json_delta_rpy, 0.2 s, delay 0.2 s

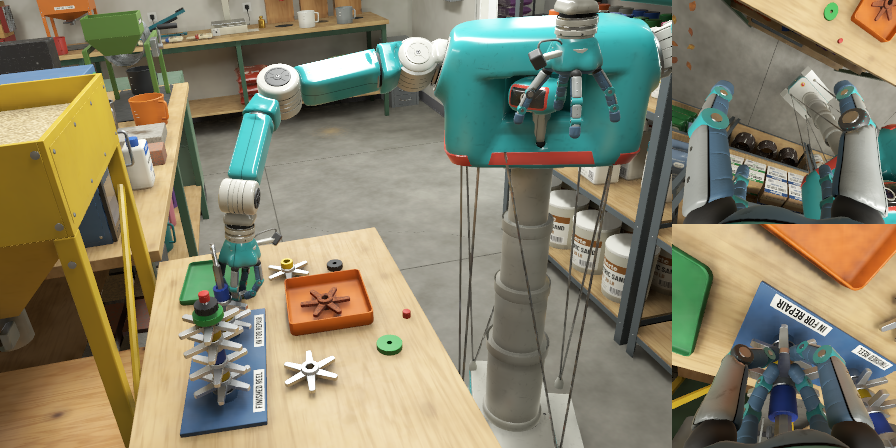R 431 -627 945, 13 -11 -99, 99 6 12, 15, tips 0 -13 121, 14 0 121, 0 15 122, -15 0 122. L 418 -18 1305, 0 0 -100, 0 -100 0, 126, tips 0 73 123, 73 0 123, 0 -73 123, -73 0 123. Base. Camera 1358 -209 1597, -87 -19 -46, -17 98 -8

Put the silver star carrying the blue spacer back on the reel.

{"right": {"position": {"x": 0.0, "y": 0.1, "z": -0.4}, "grip": 0.00, "index": {"index_x": 0.0, "index_y": 1.0, "index_z": 0.0}, "ring": {"ring_x": -0.9, "ring_y": 0.0, "ring_z": 0.0}}}
